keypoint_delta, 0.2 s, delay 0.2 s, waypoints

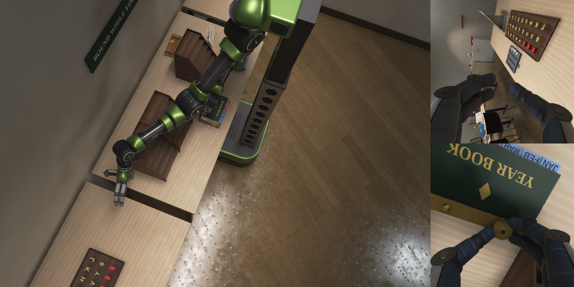R 71 1637 820, -1 100 -2, 10 -2 -99, 16, tips 0 -18 145, 12 16 146, -12 15 146. L -305 1423 250, -12 37 -92, -1 93 38, 18, tips 0 18 146, 12 -17 147, -12 -17 147. Base. Camera 1723, 7 94 35, 100 -7 0

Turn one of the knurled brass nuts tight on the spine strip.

R500500497522499480479500528t500510496i500493498m500493498 L500499500500506502499498499t500500500i500500500m500499499 B501500500
